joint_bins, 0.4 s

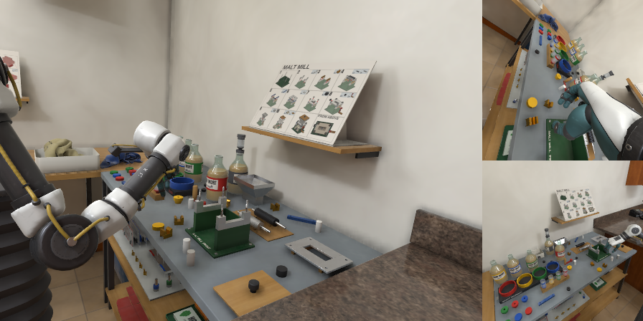R joints 13 25 114 -131 81 143, 450 -142 169, 24 -1 -97, 64 76 15, 36, tips 15 21 124, 23 72 125, 6 72 125, -10 41 65, -22 39 60. Torso joints 417. Base. Camera -79 -877 471, 75 62 -22, 65 -76 8

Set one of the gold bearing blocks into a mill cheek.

145 103 83 109 125 98 96 128 128 128 128 128 128 128 128 128 128 128 128 128 128 128 128 128 128 128
